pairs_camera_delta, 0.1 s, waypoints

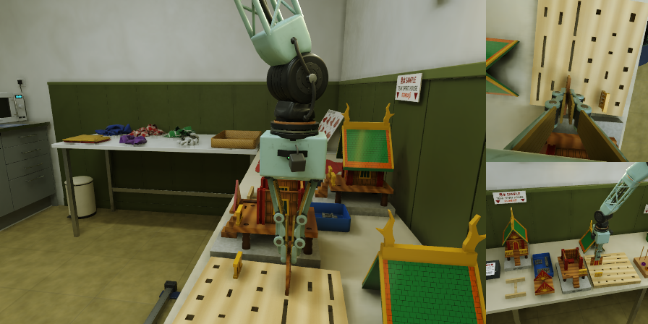R 95 180 638, 0 97 23, -98 -5 20, 5. Camera 427, 0 -97 -23

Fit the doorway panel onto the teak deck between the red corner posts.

position x=+0 y=-29 z=-7 rotation rx=+0.0 ry=+0.2 rz=+0.1 grip=-4
